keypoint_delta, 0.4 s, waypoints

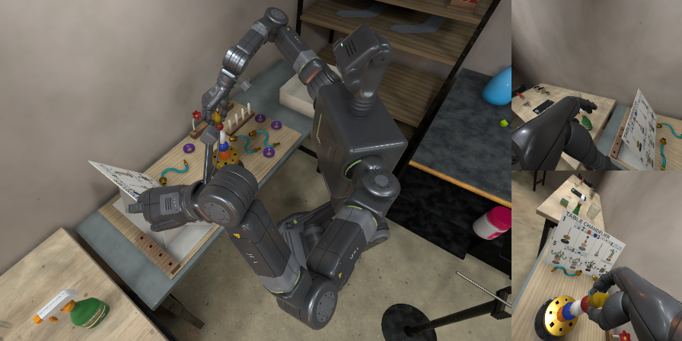R -169 697 747, 0 100 0, -87 0 -49, 19, tips 15 31 124, 24 65 125, 6 66 125, -10 41 56, -22 42 51. L -200 491 286, -22 88 42, 97 16 17, 96, tips 15 12 123, 23 -106 124, 6 -106 125, -10 -40 66, -22 -39 60. Base. Camera 1876, -4 80 59, 100 4 0

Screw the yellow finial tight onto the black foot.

R498499500490501472514501527t502522492i498489497m499488496r500501500l501499500 L500500499501500500501500500t500500500i500500500r500500500l500500500 B500500500
